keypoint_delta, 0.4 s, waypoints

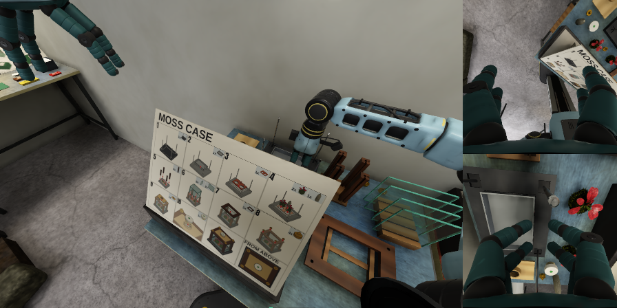R 230 458 379, 0 100 1, -43 1 -90, 20, tips 19 -18 130, 19 19 130, -19 19 130, -19 -19 130. L -276 118 316, 0 100 0, 99 0 15, 112, tips 19 66 131, 19 -66 131, -19 -66 131, -19 66 131. Base. Head -8 48. Camera 600, 0 74 67, 100 0 0

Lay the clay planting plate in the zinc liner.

R537477475500500505501500495t500498501i500502501m500502501r500498501 L500500500500500501500500501 B500500500
